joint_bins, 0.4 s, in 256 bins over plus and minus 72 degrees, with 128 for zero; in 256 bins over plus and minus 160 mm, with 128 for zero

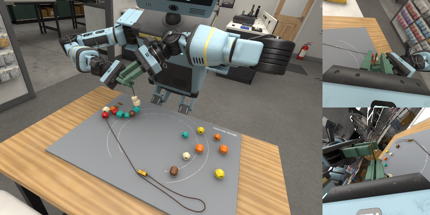R joints 96 56 -79 131 -24 0 -45, 444 -26 160, 28 96 1, 74 -21 -63, 4. L joints 141 31 -95 130 56 -56 88, 469 -27 197, 56 -57 -60, -56 -80 24, 24. Torso joints 327. Base. Camera 961 307 475, -78 -29 -56, -42 90 11

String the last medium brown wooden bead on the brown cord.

128 128 128 128 128 128 128 0 135 141 127 132 145 131 110 103 128 128 128 128
